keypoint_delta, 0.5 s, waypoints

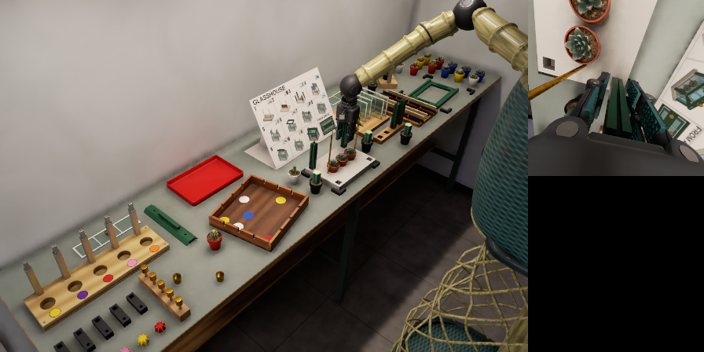R 336 1050 1600, 1 100 1, -72 0 70, 32. Base. Camera 1134, 0 62 79, 100 0 0

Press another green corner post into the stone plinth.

R500441500504500497495500505 B500500500
